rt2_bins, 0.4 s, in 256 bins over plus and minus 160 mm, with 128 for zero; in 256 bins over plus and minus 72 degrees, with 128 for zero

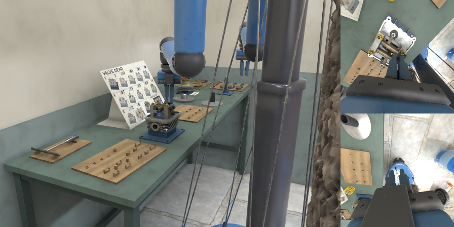R 283 -489 218, 0 0 -100, -81 -58 0, 16. L 341 25 163, 0 0 -100, -75 -66 0, 9. Base. Camera -498 917 484, 65 -70 -30, -73 -68 0

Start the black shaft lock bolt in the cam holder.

0 128 128 128 128 128 128 214 128 128 128 128 128 47 255 128 128 128
